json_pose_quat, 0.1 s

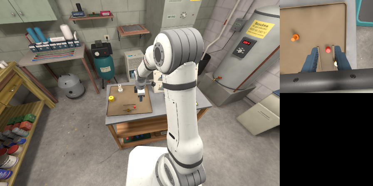R 502 178 127, 0 -1 -100, -99 -15 0, 34. Base. Camera 3 155 730, 67 4 -74, 6 -100 0
{"arm": {"position": [0.502, 0.178, 0.127], "rotation": [0.004, 0.759, -0.651, 0.003], "gripper": 0.034}, "base": [0.000, 0.000, 0.000]}

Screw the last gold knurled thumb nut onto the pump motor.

{"arm": {"position": [0.482, 0.217, 0.115], "rotation": [0.000, 0.802, -0.597, 0.000]}}
